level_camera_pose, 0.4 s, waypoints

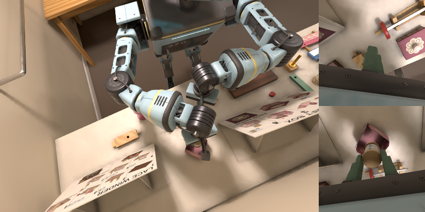R 47 668 165, 0 100 -1, -94 -1 -34, 38. L 74 666 314, 0 100 0, -92 0 40, 0. Base. Camera 798, -14 89 43, 99 15 0
R512667291500600499406499466038 L519666329500600500408500540000 B500500500

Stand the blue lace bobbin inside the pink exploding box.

R511680291500600499406499467030 L518666329500600500408500540000
